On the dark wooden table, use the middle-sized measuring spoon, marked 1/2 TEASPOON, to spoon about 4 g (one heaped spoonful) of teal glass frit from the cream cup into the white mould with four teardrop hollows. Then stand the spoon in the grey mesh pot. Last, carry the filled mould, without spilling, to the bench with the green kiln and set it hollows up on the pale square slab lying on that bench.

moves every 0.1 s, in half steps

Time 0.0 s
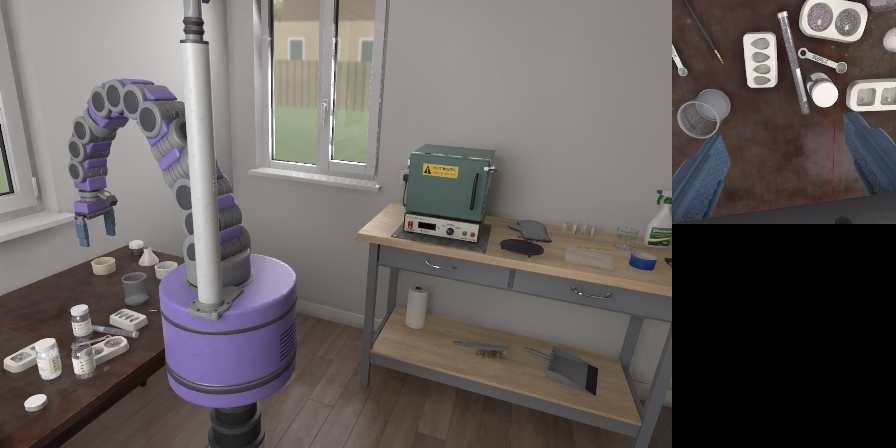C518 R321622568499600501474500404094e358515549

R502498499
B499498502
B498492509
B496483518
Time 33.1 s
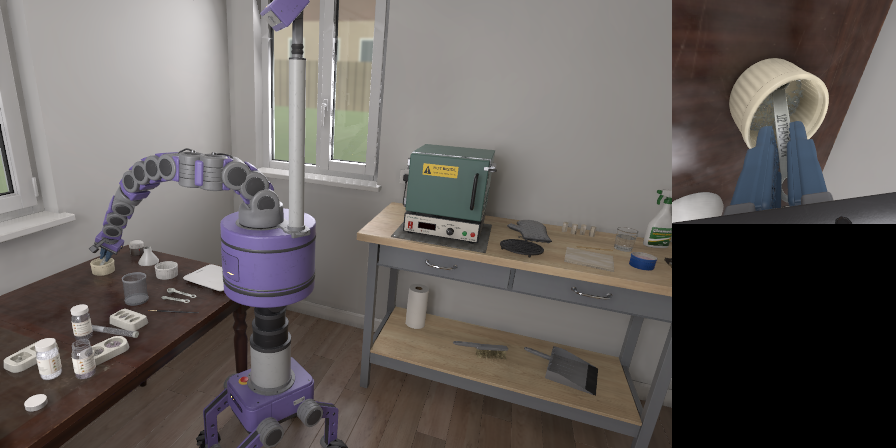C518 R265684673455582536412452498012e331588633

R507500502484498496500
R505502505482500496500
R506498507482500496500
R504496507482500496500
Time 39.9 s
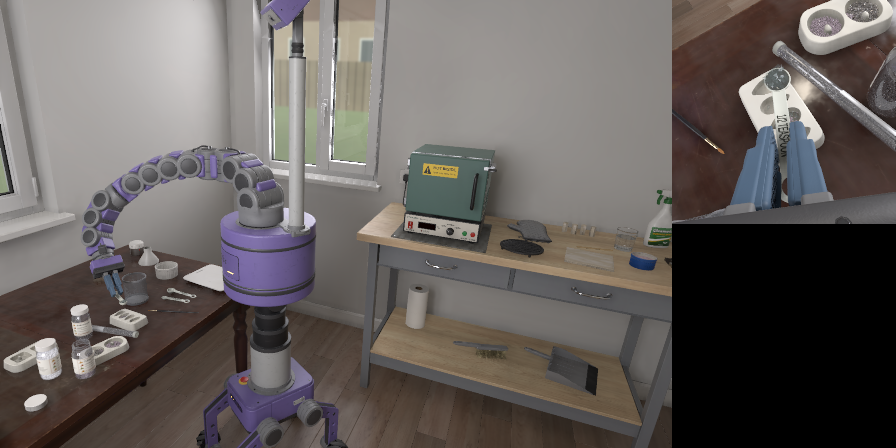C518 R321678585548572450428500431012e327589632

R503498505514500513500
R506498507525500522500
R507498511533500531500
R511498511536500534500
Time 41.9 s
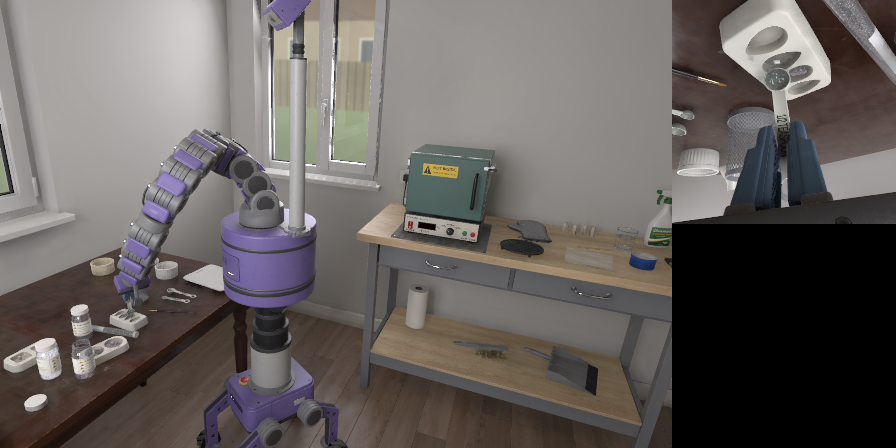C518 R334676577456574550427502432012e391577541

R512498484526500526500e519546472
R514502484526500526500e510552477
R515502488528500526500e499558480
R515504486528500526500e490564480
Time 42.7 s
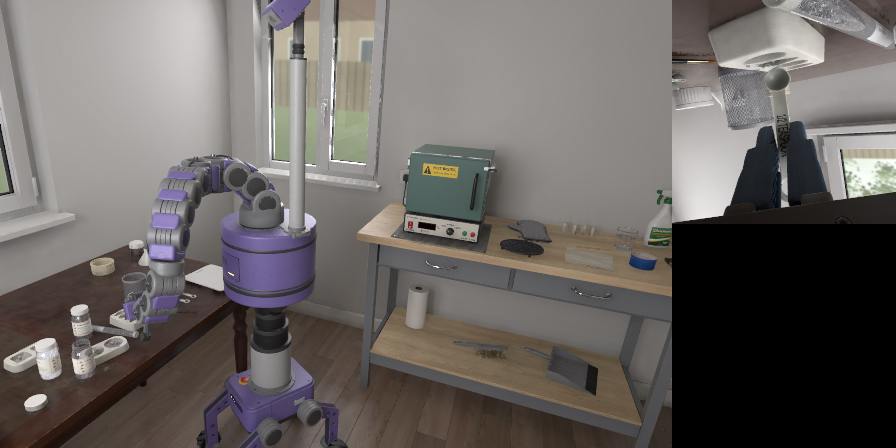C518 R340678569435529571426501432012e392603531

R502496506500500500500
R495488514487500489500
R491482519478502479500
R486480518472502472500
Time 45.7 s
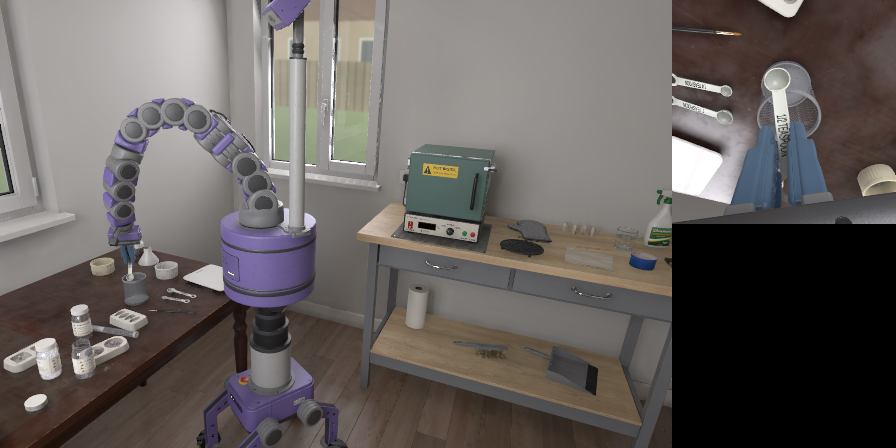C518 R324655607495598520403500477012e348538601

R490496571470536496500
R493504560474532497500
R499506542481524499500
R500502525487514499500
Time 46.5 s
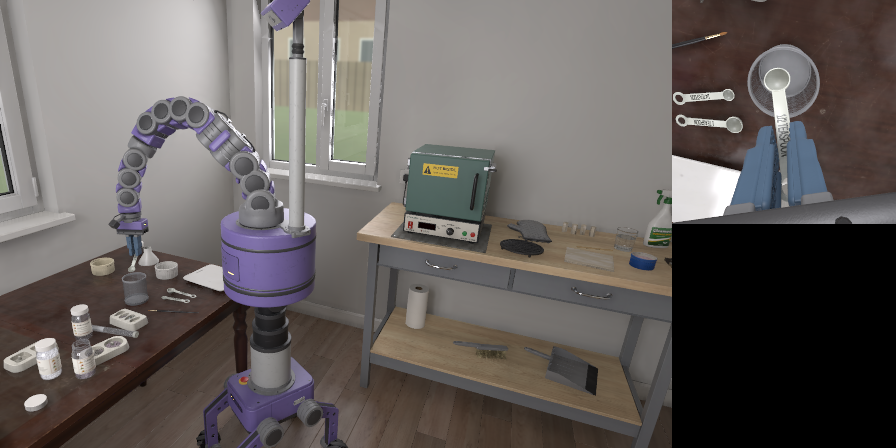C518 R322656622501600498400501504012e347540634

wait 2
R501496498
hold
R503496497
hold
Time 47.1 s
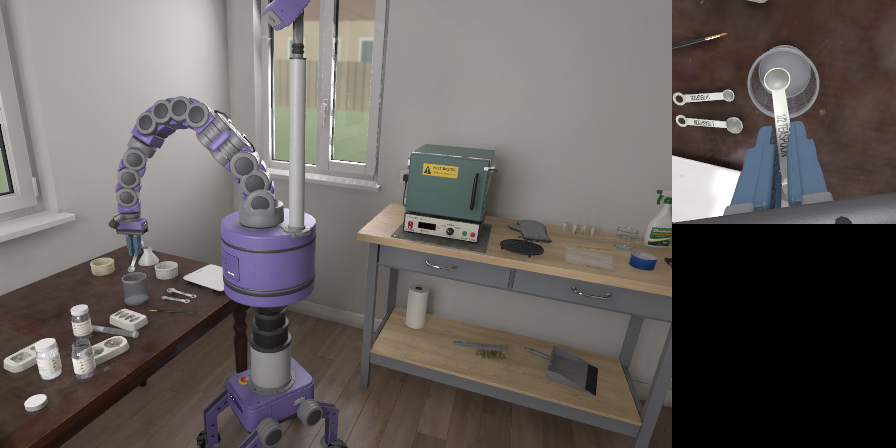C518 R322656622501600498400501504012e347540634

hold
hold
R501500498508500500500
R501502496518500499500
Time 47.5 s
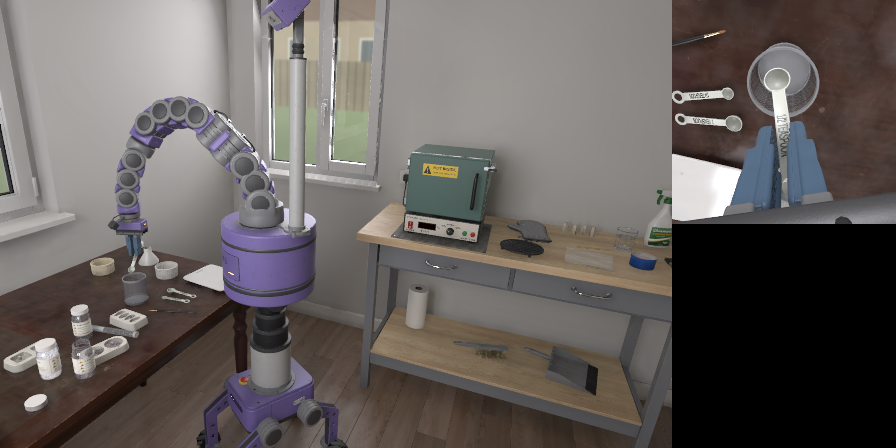C518 R322656622501600502400501504012e346540631

R499508490533500499500
R499516488545500498500
R501536487545500498500e476552357
R499556488535498501500
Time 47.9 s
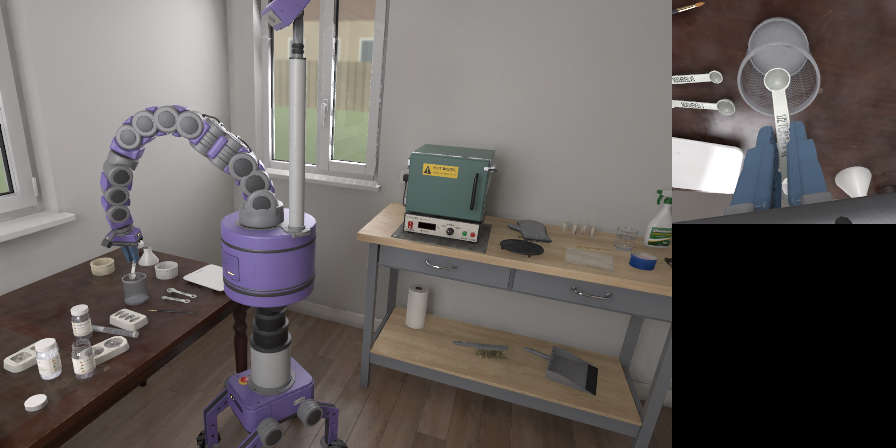C518 R321663619503595531400501504012e342545604

R502570493523498500500
R505576497513500501500
R504562499
R501542498502500501500
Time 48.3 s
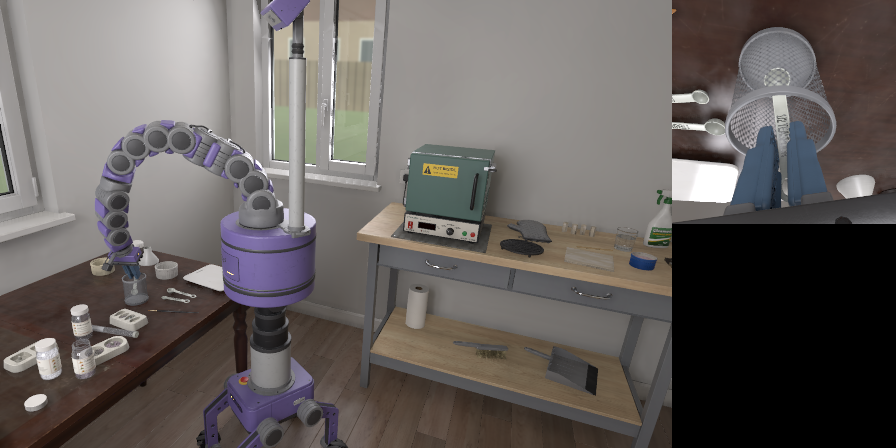C518 R321678618503592539400501504012e338562592

R502530499
R504524499
R504510499
R502500501500500500510
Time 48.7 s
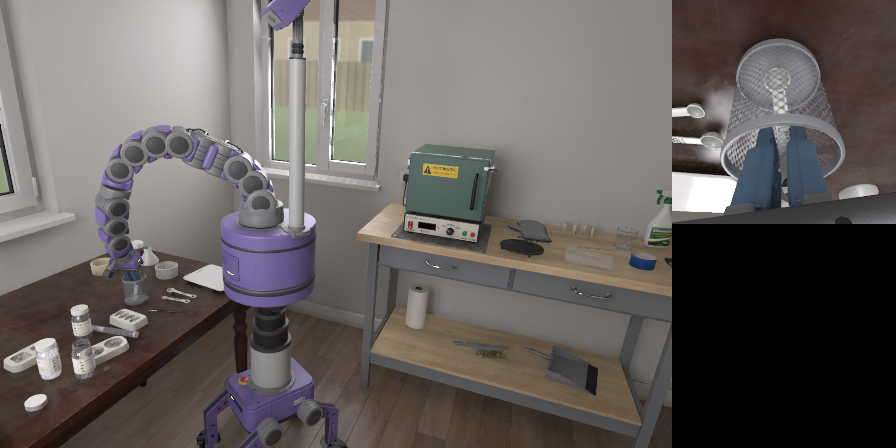C518 R321682618503592540400501504012e337567591

R502496501500500500507
hold
hold
hold
hold
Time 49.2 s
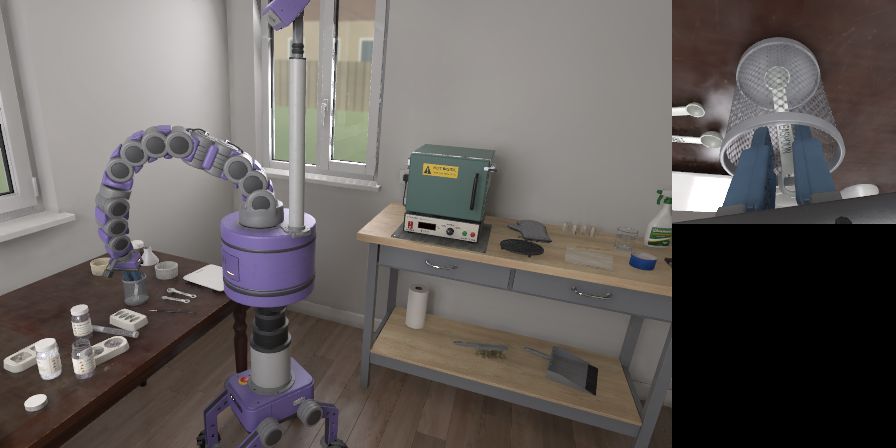C518 R321682618503592540400501504019e336567591

R501484498
R501470496
R502454493
R502442491
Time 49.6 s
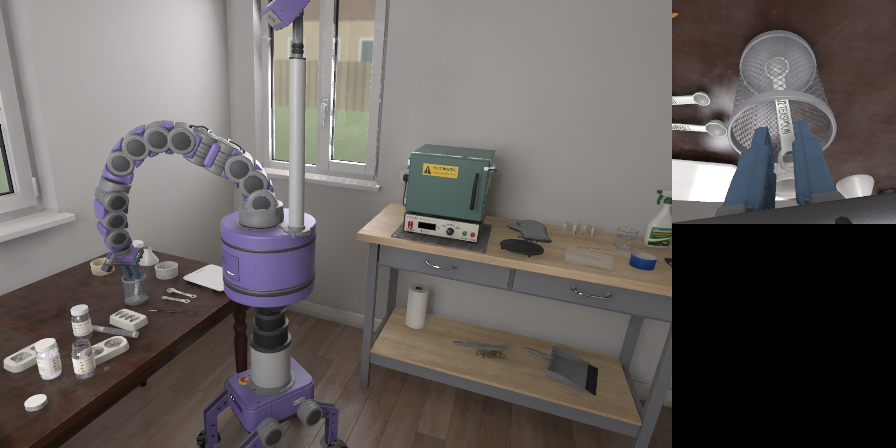C518 R321675617503592540400501504019e338562590

R501430489
R502424483498496501540
R506444469494480500540
R512478453489464499540
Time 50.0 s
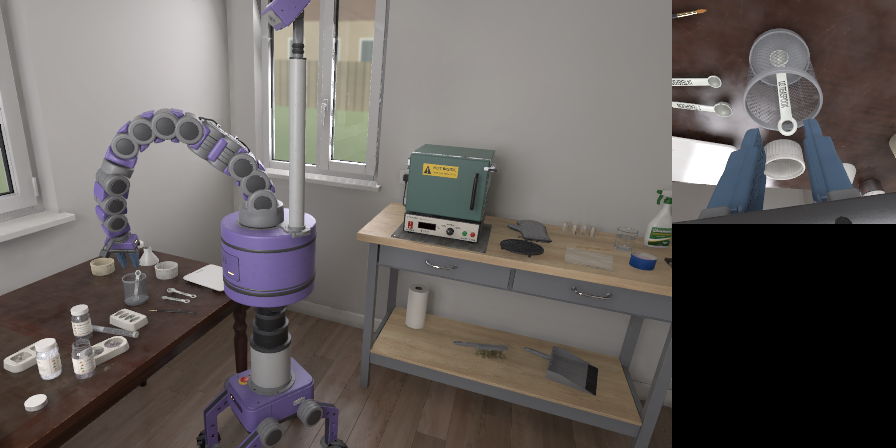C518 R322663612498593537400501493038e343549589

R514508444485456498540
R513526441481452497540
R516534442481450493533
R519536441481448491500
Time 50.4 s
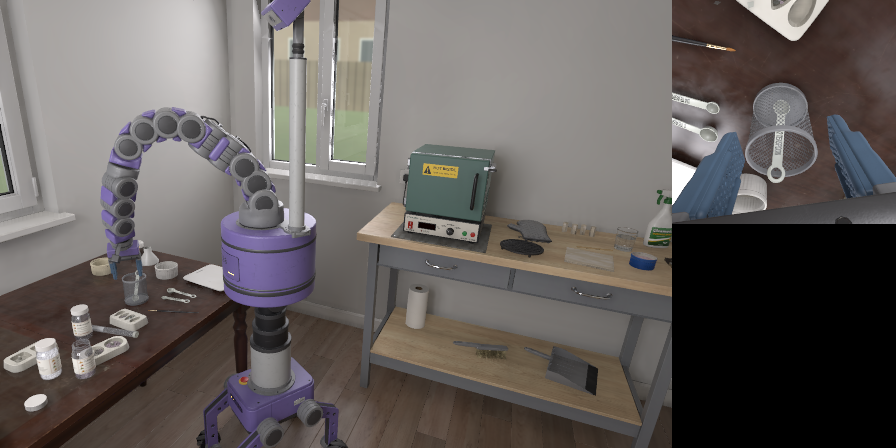C518 R324668598491597523409501458074e347549586

R519536439481448491500
R521536440483448490500
R519534441484448488500
R519532441486448487500e482536527
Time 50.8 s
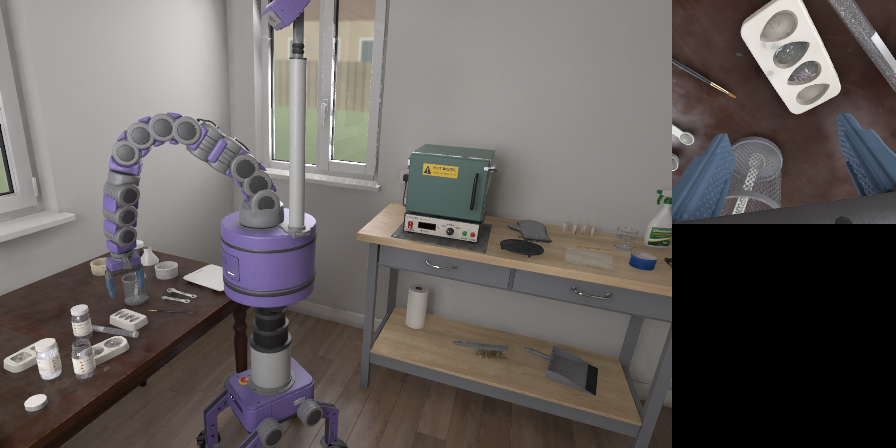C518 R328676585493599508433501426084e345555588

R519530447488454487500
R519528456489460489500
R513518472492472492500
R508508483497484495500
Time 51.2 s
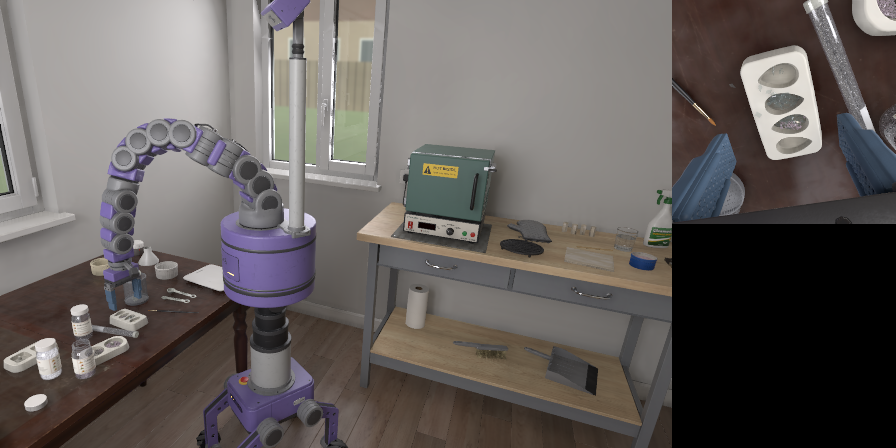C518 R331682577500600501455501411084e343562592

R506502492499492498500
R503500497
hold
hold
R502508501498498501497
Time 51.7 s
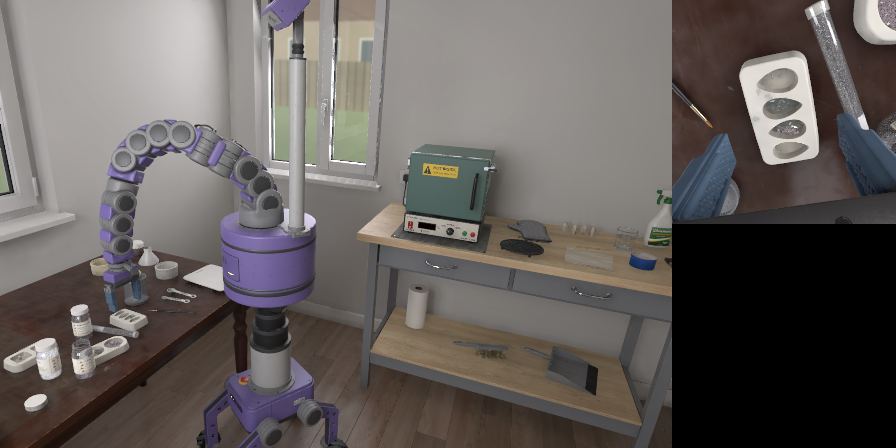C518 R331683576501600501457501410084e343563592

R502522501
R501534502499498502500
R501540504
R503540505500498500500
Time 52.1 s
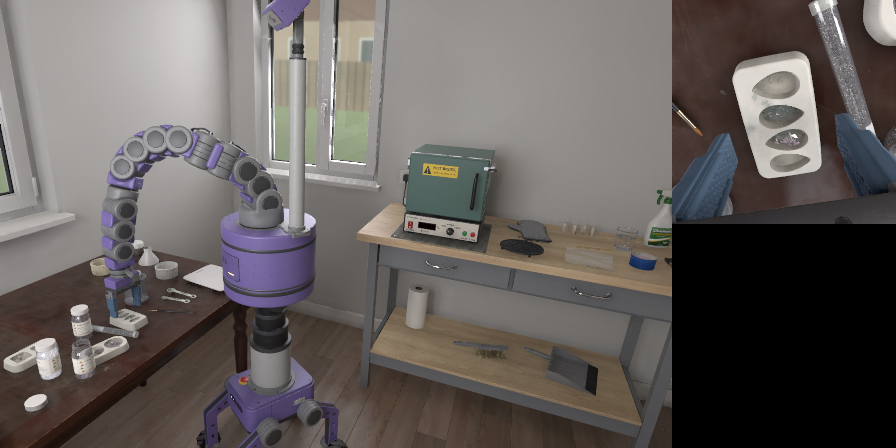C518 R331690576500600500459500409081e341569590

R502534501
R499526498
R500520500
R501512502
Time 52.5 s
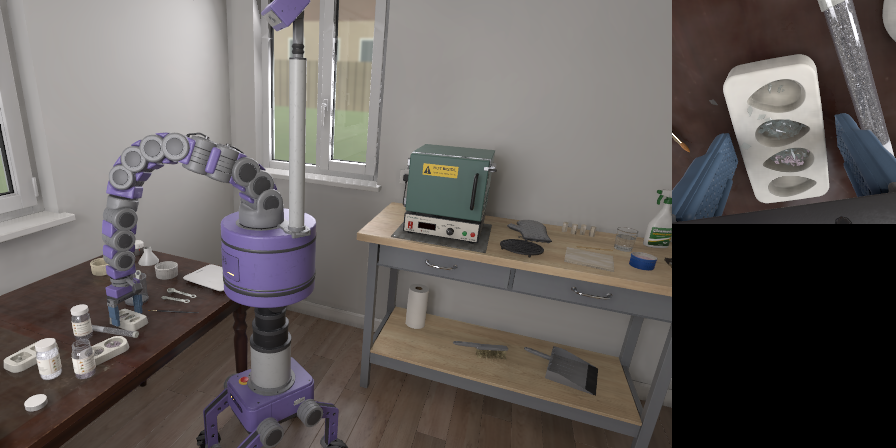C518 R331697576500600499459500409081e341576589

R502502501
hold
hold
hold
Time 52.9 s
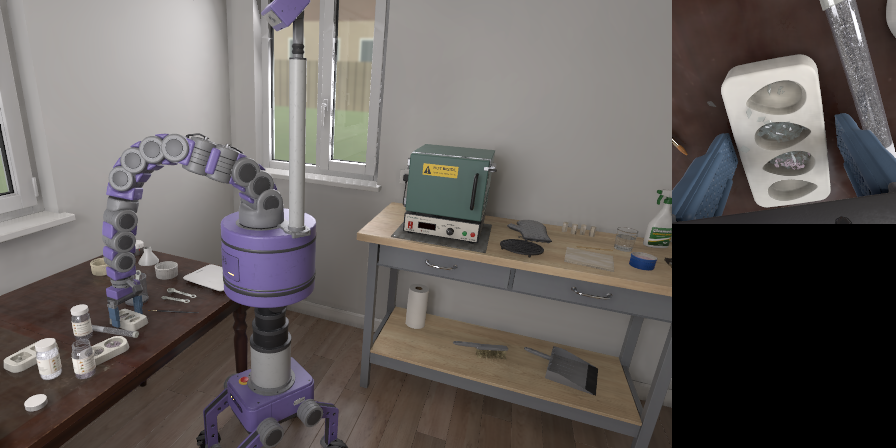C518 R331697577500600499459500409081e341577589

R502498501500500500460
R502498501500500500460
R502496501500500500460
R502496499501500502460
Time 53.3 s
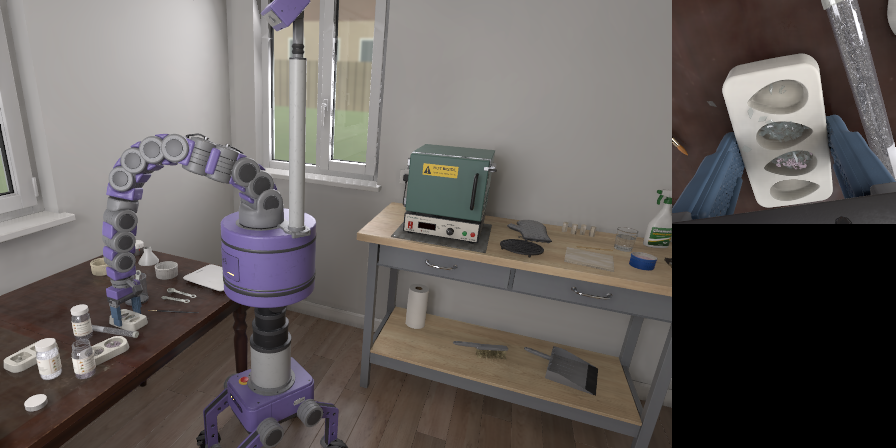C518 R331698577500600500459500409067e341577589

R502496499501500502490
R502496501500500500490
R502496501500500500490
hold
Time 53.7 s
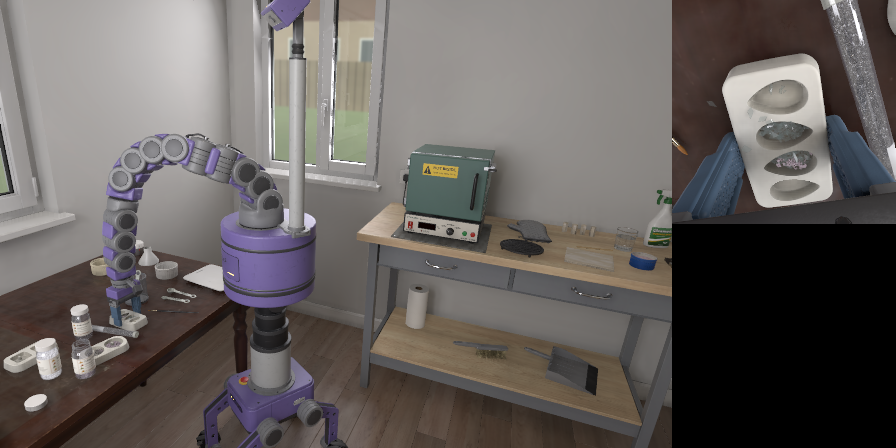C518 R331698577500600500459500409067e341577589

hold
hold
hold
R502486499
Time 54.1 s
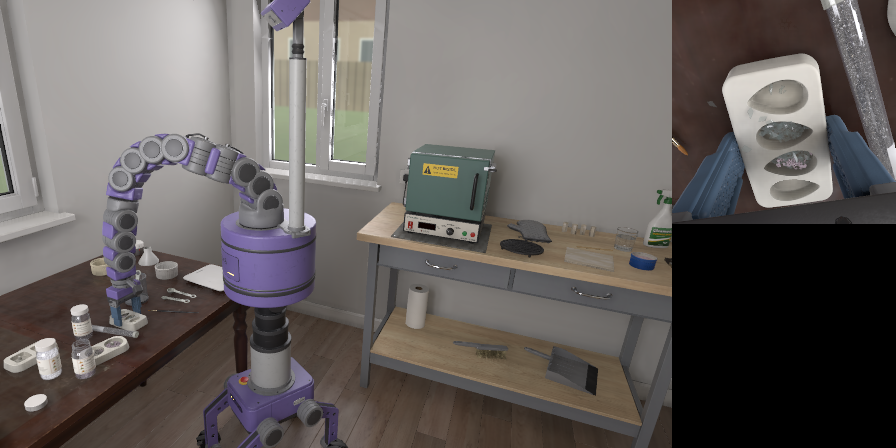C518 R331698577500600500459500409067e341577589

R502472499
R502456501
R502440501
R502422499
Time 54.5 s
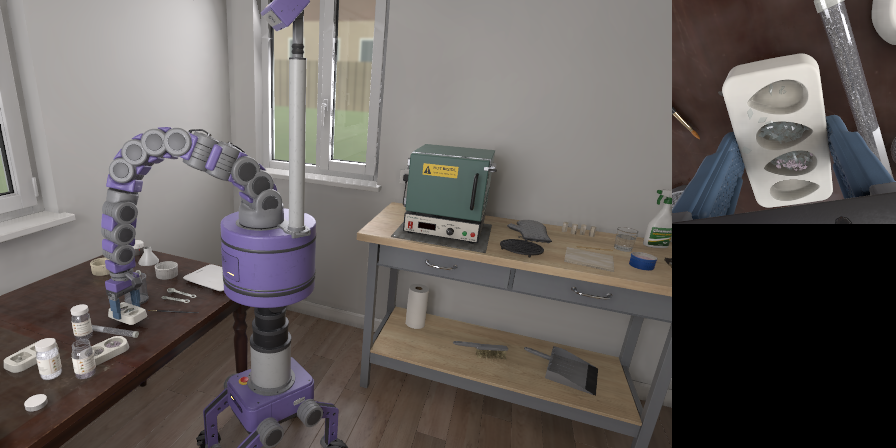C518 R331691577500600500459500409067e341569590

R504408499
R503402505
R500402515499498498500
R494410533498496501500
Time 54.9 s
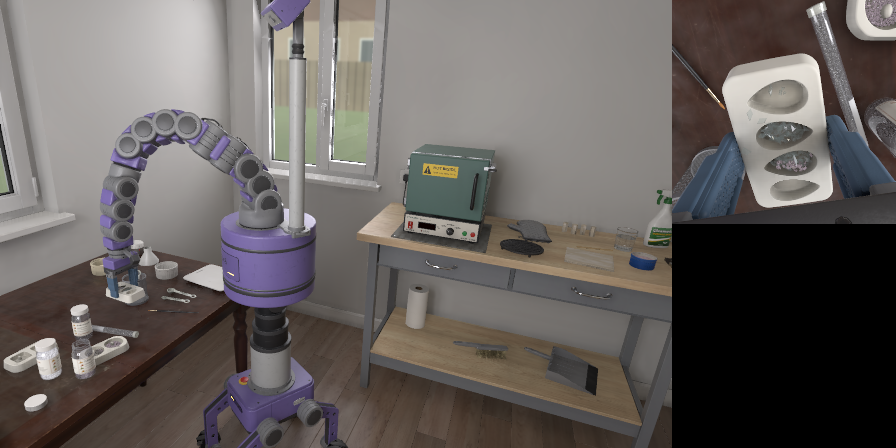C518 R331669578499600499460499409067e346551597

R494424555500494500500e519448578
R491438573499492498500
R492454585499492498500
R489460590500492500500
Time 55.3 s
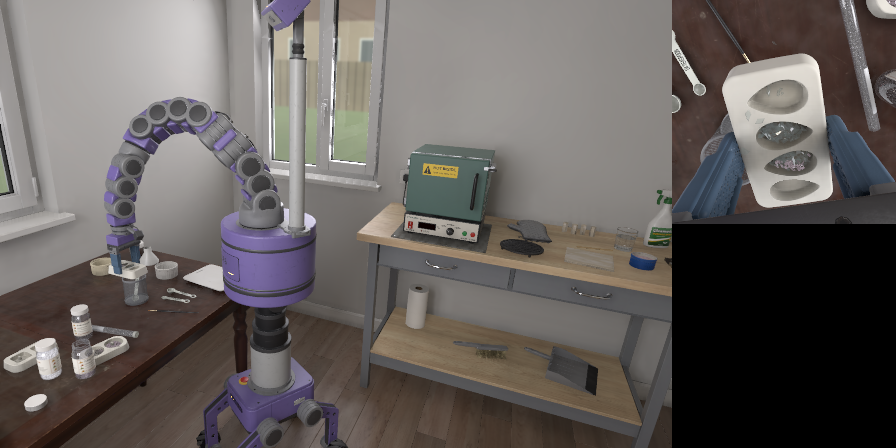C518 R329656593499600499464499407067e350541616

R489462590502492499500
R489462590502492499500
R488460588500492500500
R491464581500492500500
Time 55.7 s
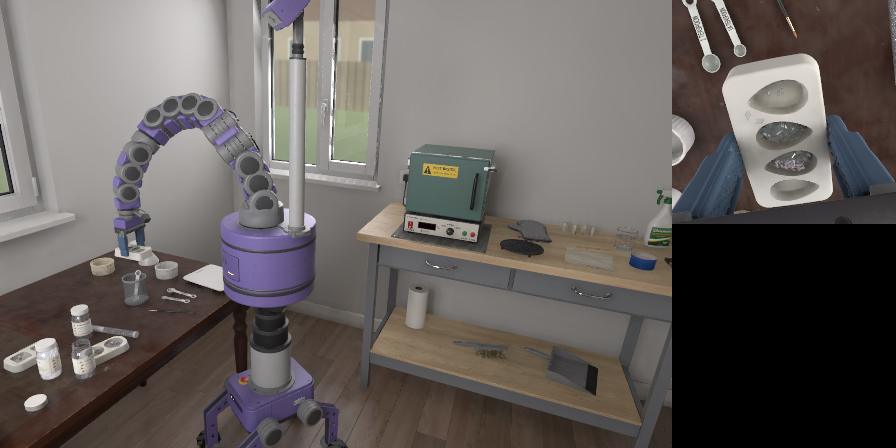C518 R326648613499600499470499405067e355537635

R494470572499492498500
R494478549500494500500
R498484530
R502490514502498499500
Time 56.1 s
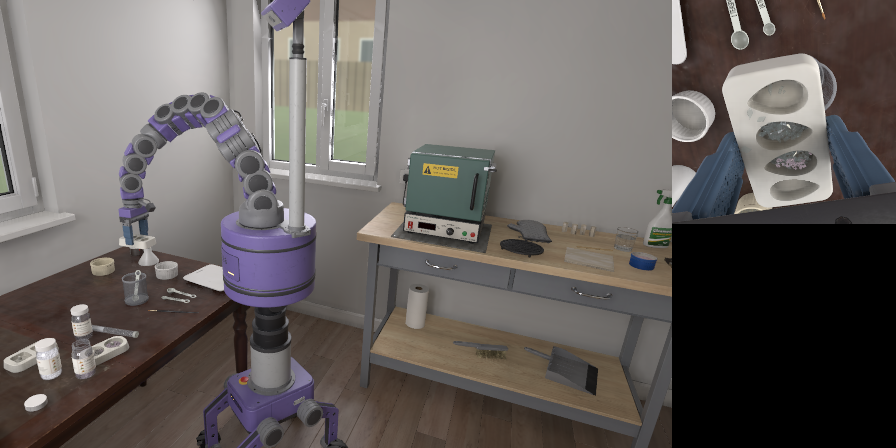C518 R324644625500600499474499403067e358535645

hold
hold
hold
hold
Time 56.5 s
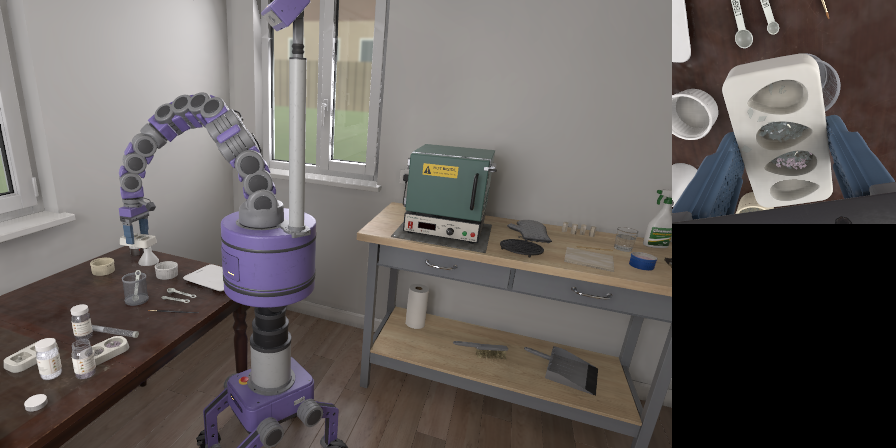C518 R324643626500600499475500403067e358535645

hold
B499503500
B495509500
B488517500
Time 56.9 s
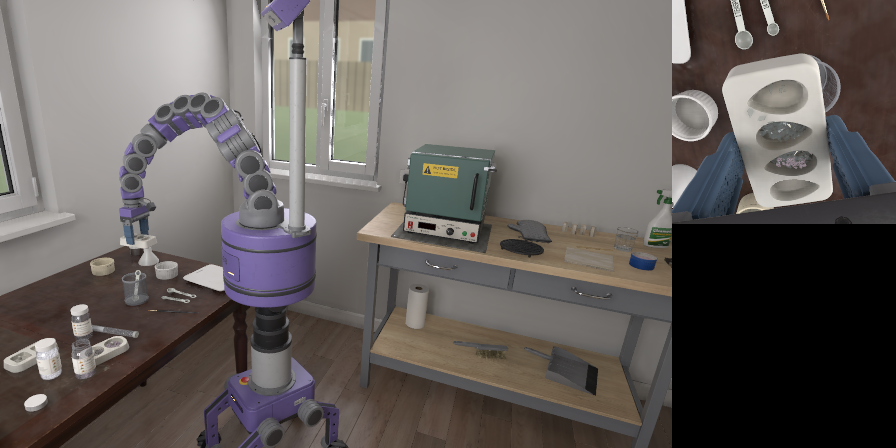C518 R325644625501600499475499403067e360535644

B482527500
B477535500
B472542500
B469547500
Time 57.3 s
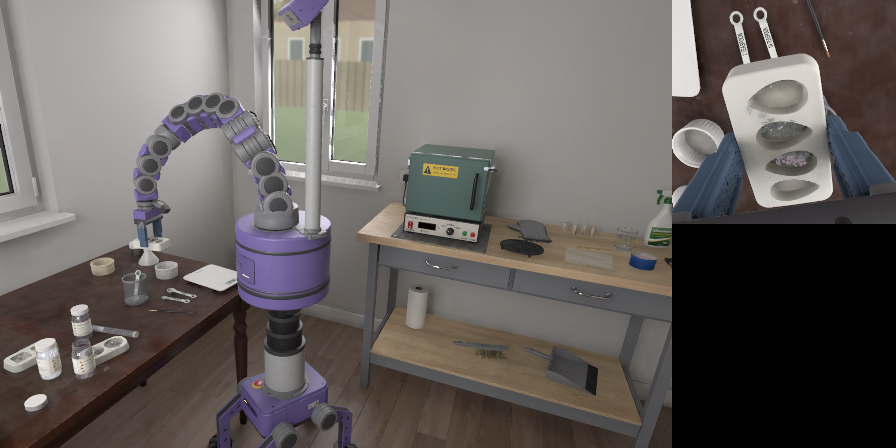C518 R342643619500600499475500403067e377534637

B466551500
B464553500
B462555501
B463554501
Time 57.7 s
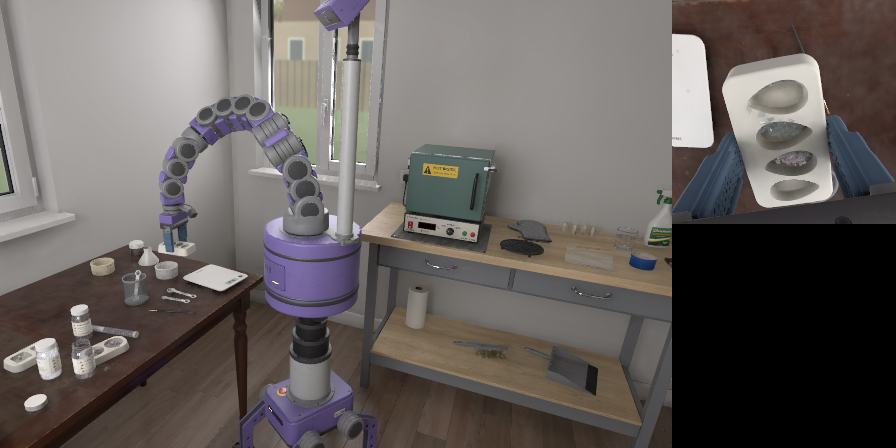C518 R369643609500600499475500403067e403535628

B465552500
B467549500
B470544500
B475538500
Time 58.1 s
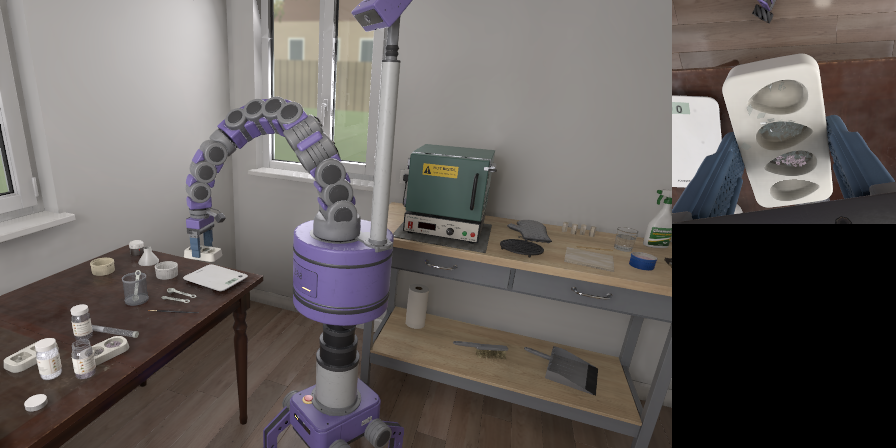C518 R394643600500600500475500403067e428535620

B480531500
B485522500
R497498505 B490513500
B496505500
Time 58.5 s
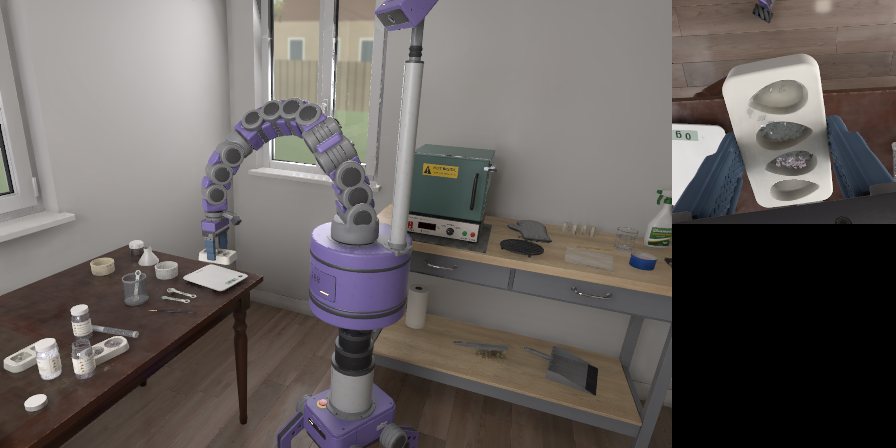C518 R406643596500600500475500403067e439536616

B498502497
B495503492
B490505485
B485508479
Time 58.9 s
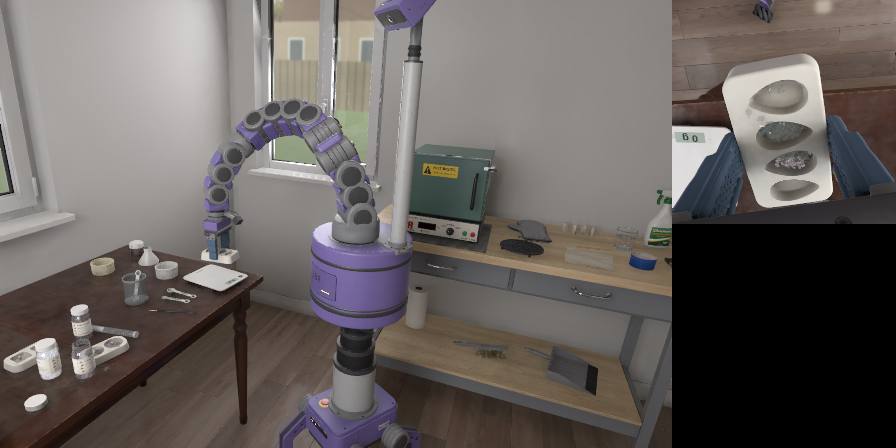C518 R407644600500600499472499404067e443536619

B481510474
B477512469
B474513463
B470514458
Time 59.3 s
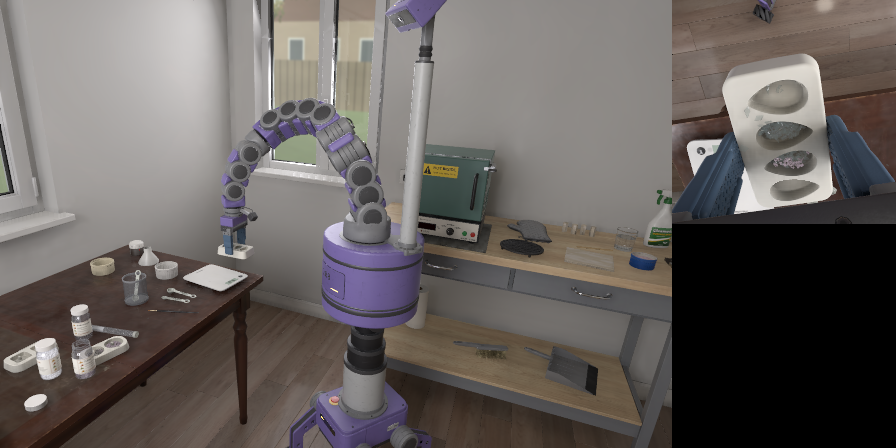C518 R420643613500600499464499407067e456535628

B467516453
B463518448
B461520444
B457523440
